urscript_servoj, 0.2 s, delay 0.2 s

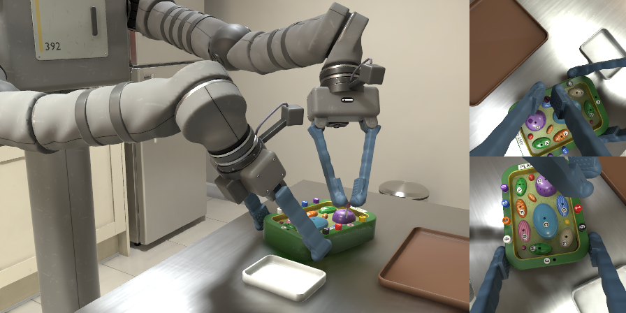R joints 58 13 -40 55 96 -93 -25, 710 -57 24, 15 56 -82, 96 -26 0, 111. L joints 72 -4 -39 34 73 -91 4, 774 -3 78, 29 -31 -91, -73 -68 0, 8. Camera 1066 -623 315, -61 75 -26, 77 63 0
servoj([1.0134, 0.2317, -0.7018, 0.9577, 1.6780, -1.6263, -0.4302]) # right
rq_move(28) # right
servoj([1.2498, -0.0708, -0.6786, 0.5981, 1.2673, -1.5908, 0.0767]) # left
rq_move(238) # left

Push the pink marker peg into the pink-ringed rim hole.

servoj([1.0110, 0.2310, -0.7038, 0.9585, 1.6714, -1.6219, -0.4309]) # right
rq_move(43) # right
servoj([1.2545, -0.0762, -0.6848, 0.5686, 1.2420, -1.5558, 0.0858]) # left
rq_move(243) # left
